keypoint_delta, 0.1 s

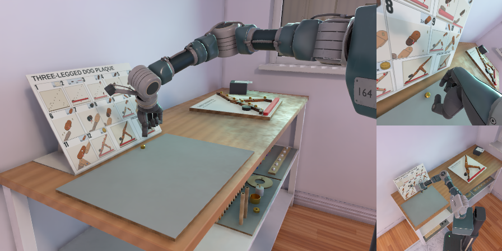R -139 318 882, 0 100 -1, -3 1 100, 12, tips 17 28 106, 17 66 108, 7 44 74, -10 40 66, -21 39 59. Base. Camera 368, 0 31 95, 100 0 0

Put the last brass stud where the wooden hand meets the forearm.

R490519489500501497499501506t500500500i500500500m500500500r500500500l500500500 B500500500
